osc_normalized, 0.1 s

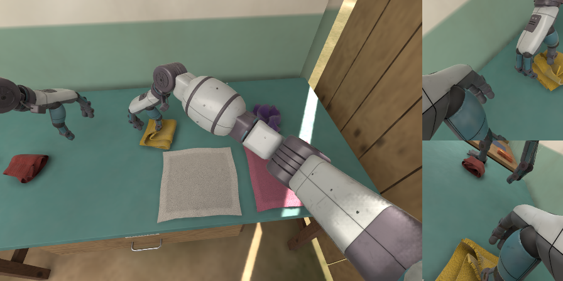R 754 181 850, 1 1 -100, 22 98 2, 50, tips 21 23 153, 30 93 154, 6 93 155. L 699 383 944, 0 -1 -100, -95 30 0, 81, tips 21 -8 153, 29 -109 155, 6 -109 155. Base. Head -6 52. Camera 183 -8 1452, 62 -6 -78, -10 -99 0

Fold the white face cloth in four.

[0.010, 0.037, 0.006, 0.000, 0.000, 0.000, 0.23, 0.000, 0.018, 0.000, 0.000, -0.019, 0.000, 0.000, -0.028, -0.001, 0.000, 0.000, 0.000, 0.000, 0.000, 0.000, -0.36, 0.000, 0.000, 0.000, 0.000, 0.000, 0.000, 0.000, 0.000, 0.000, 0.000, 0.000, 0.000, 0.000, 0.000]
